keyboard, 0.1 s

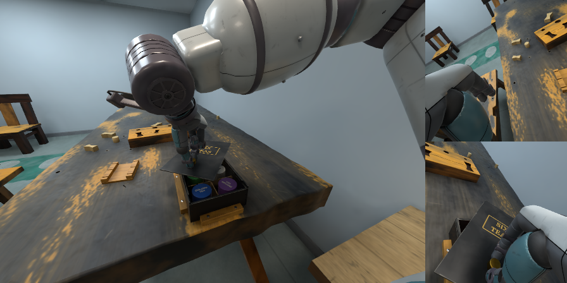R -57 211 354, 1 100 6, 30 -7 95, 5, tips 21 39 153, 24 75 155, 9 55 79. L -480 38 171, 0 100 0, 56 0 -83, 119, tips 21 14 152, 30 -130 154, 6 -130 154. Base. Head -34 24. Camera 1323, 0 41 91, 100 0 0

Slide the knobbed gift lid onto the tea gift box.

R> d2 w4 q3 x5
